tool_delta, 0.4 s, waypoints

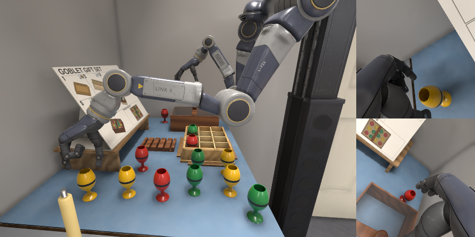R 50 111 995, 0 100 0, -100 0 9, 96, tips 15 -12 123, 21 106 124, 4 106 125, -13 107 122, -28 104 102. L -256 255 409, 2 99 -14, 99 0 17, 40, tips 15 -9 124, 15 -84 126, 7 -43 74, -10 -40 66, -21 -39 59. Base. Camera 364, 0 30 95, 100 1 0

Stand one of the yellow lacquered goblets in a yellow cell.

R500500500499500500500 L506500540500500500490t500493500i500507500m500500499r500500500l500500499 B500500500
